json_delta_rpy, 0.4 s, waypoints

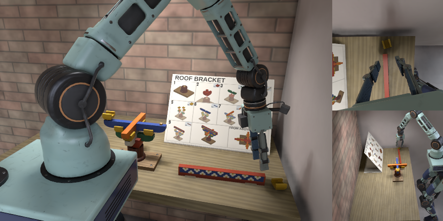R 378 -418 105, 5 -21 -98, -97 -25 0, 54. Base. Camera -363 -284 524, 91 22 -35, 24 -97 0

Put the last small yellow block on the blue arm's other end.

{"arm": {"position": {"x": 5.7, "y": -63.0, "z": -29.4}, "rotation": {"roll": -1.0, "pitch": -0.4, "yaw": 0.7}}, "base": {"forward": 0.2, "left": 0.0, "turn_left": 0.0}}
